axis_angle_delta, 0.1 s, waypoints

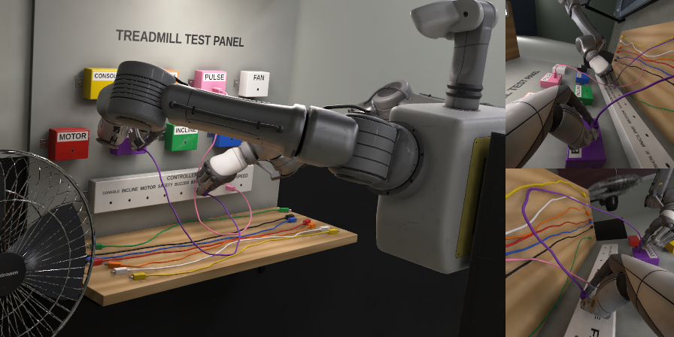R 805 -32 106, 70 5 -71, -7 100 0, 2, tips 16 37 134, 18 61 136, 7 49 67, -11 47 60. L 798 195 245, 70 -14 -70, -1 98 -20, 0, tips 17 -40 133, 18 -62 135, 7 -49 67, -12 -46 60. Base. Camera -646 1217 588, 70 -69 -21, -68 -72 10

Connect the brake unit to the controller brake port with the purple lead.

right position: 0.7 0.0 -0.1; gripper: 0.0; thumb: 0.2 1.8 -0.6; index: 0.2 -1.8 -0.7; middle: 0.0 0.0 0.1; ring: 0.0 -0.1 0.0
left position: 1.4 0.0 -0.3; rotation: 0.05 0.39 0.92 1.0; thumb: 0.6 -2.6 -1.1; index: 0.4 2.6 -1.3; middle: 0.0 0.1 0.1
base: 0.0 0.0 0.0
